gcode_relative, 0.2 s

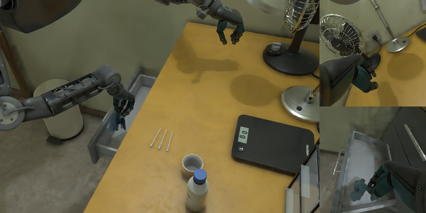R 324 -34 700, -12 -29 -95, 33 89 -31, 0, tips 14 37 124, 22 49 125, 4 50 125, -12 47 122. L 671 185 1027, 9 13 -99, -86 -50 -14, 15, tips 15 -32 124, 21 -62 125, 4 -62 125, -12 -62 122. Base. Camera 865 -679 1561, -34 62 -71, 88 48 0

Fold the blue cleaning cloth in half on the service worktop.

T1 G91 G1 X-2.9 Y-0.3 Z-34.8 A-0.9 B0.5 C-0.1 S0.0
T2 G91 G1 X0.0 Y0.0 Z0.0 A0.0 B0.0 C0.0 S15.2
